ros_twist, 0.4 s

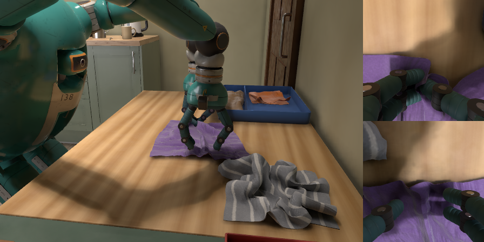R 559 -182 37, -5 0 -100, -100 -1 5, 43, tips 0 -31 145, 12 30 147, -12 30 147. L 519 32 16, 0 0 -100, 100 -4 0, 0, tips 0 5 142, 12 -7 145, -12 -6 144. Base. Camera 626 -845 318, -17 93 -32, 98 18 -1

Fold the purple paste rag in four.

right_twist: {linear: {x: 0.000, y: 0.000, z: -0.038}, angular: {x: 0.00, y: 0.00, z: 0.00}}
right_gripper: {position: 0.044}
right_thumb: {thumb_x: 0.000, thumb_y: 0.000, thumb_z: 0.000}
right_index: {index_x: 0.000, index_y: 0.000, index_z: 0.000}
right_middle: {middle_x: 0.000, middle_y: 0.000, middle_z: 0.000}
left_twist: {linear: {x: 0.000, y: 0.000, z: 0.000}, angular: {x: 0.00, y: 0.00, z: 0.00}}
left_gripper: {position: 0.000}
left_thumb: {thumb_x: 0.000, thumb_y: 0.000, thumb_z: 0.000}
left_index: {index_x: 0.000, index_y: 0.000, index_z: 0.000}
left_middle: {middle_x: 0.000, middle_y: 0.000, middle_z: 0.000}
cmd_vel: {linear: {x: 0.000, y: 0.000}, angular: {z: 0.000}}
